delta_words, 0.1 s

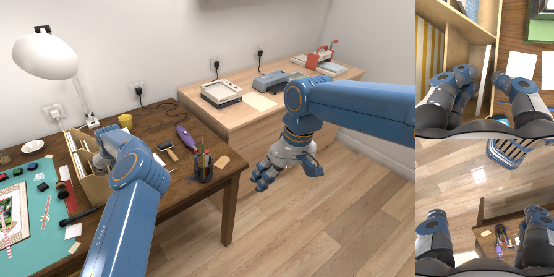R 191 423 384, 0 100 0, -97 0 -24, 115, tips 0 -72 116, 15 70 117, -15 70 117. L -388 644 635, -35 89 30, 74 7 66, 18, tips 0 21 116, 15 -20 117, -15 -19 118. Camera 749, 0 62 78, 100 0 0

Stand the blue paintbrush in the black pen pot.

R right 0 L up 19 close 1t500499500i500500500m500500500
